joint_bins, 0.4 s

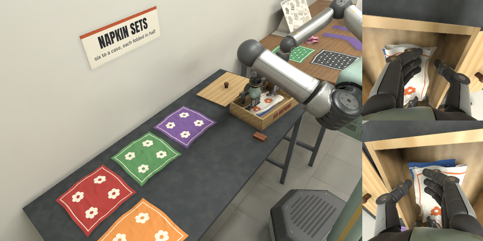R joints 116 21 -127 106 -57 5 -8, 550 -115 51, 18 0 -98, -98 0 -18, 24, tips 0 -32 145, 23 9 146, 0 10 146, -23 10 147. L joints 115 15 -126 103 -55 7 -4, 551 70 49, 18 -1 -98, 98 1 18, 26, tips 0 34 145, 23 -9 146, 0 -10 147, -23 -9 146. Torso joints 651. Base. Camera -154 1029 934, 63 -44 -64, -63 -77 -9

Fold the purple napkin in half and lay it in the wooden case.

137 130 134 125 120 147 124 53 128 128 128 128 128 128 128 128 128 128 128 128 137 129 134 123 119 148 123 52 128 128 128 128 128 128 128 128 128 128 128 128 128 128 128 128
